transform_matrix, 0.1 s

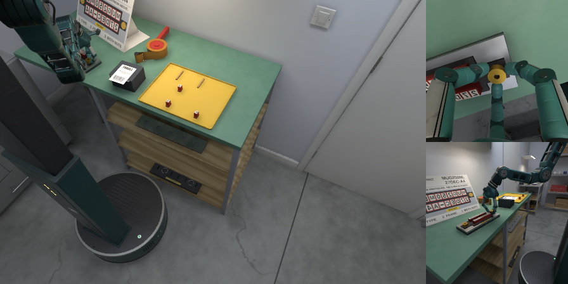R 425 310 943, 0 0 -100, -85 -53 0, 28, tips 0 -22 152, 19 11 153, -20 11 152. Base. Camera -304 -685 1836, 53 21 -82, 43 -90 5
matrix: 0.534 -0.845 0.003 0.425 -0.845 -0.534 0.003 0.310 -0.001 -0.004 -1.000 0.943; gripper: 0.028; thumb: 0.000 -0.022 0.152; index: 0.019 0.011 0.153; middle: -0.020 0.011 0.152
base: 0.000 0.000 0.000

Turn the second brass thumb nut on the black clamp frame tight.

matrix: 0.533 -0.846 0.002 0.425 -0.846 -0.533 0.002 0.310 -0.001 -0.003 -1.000 0.942; gripper: 0.010; thumb: 0.000 -0.020 0.151; index: 0.014 0.009 0.151; middle: -0.016 0.009 0.151
